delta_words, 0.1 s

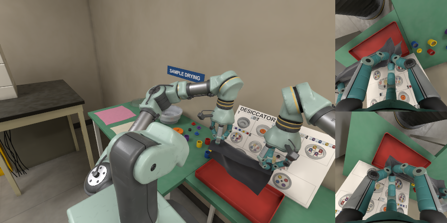R 352 388 406, 0 100 0, -66 0 75, 4, tips 0 -2 147, 12 8 142, -11 9 148. L 222 396 563, 0 100 0, -66 0 75, 4, tips 0 5 148, 11 -6 148, -11 -6 147. Base. Camera 616, 1 44 90, 100 -3 0

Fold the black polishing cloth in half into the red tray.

R right 0 open 1t500513492i498498499m518488490 L right 0 tipaway 0 close 4t500485492i484509490m516509491 B500500500
